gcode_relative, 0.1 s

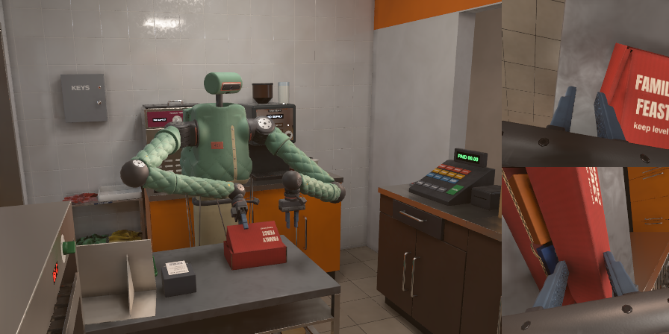R 607 -33 127, 74 -3 -67, 67 -3 74, 48. L 679 169 147, 0 0 -100, -4 -100 0, 26. Base. Camera 2336 -550 775, -93 30 -19, 31 95 -2

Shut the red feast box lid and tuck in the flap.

T1 G91 G1 X-1.0 Y-0.1 Z-6.1 A-0.4 B-2.7 C0.0 S47.2
T2 G91 G1 X0.4 Y0.1 Z-0.3
